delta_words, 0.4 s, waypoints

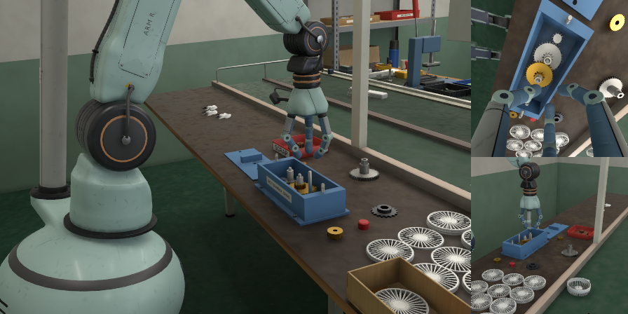R 143 348 1005, 0 100 0, 95 0 31, 32, tips 0 -24 147, 20 12 147, -21 12 147. Camera 466, -2 33 94, 100 7 0

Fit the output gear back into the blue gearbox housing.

R right 95 down 13 away 65 cw 25 open 1t500500500i500500500m500500500
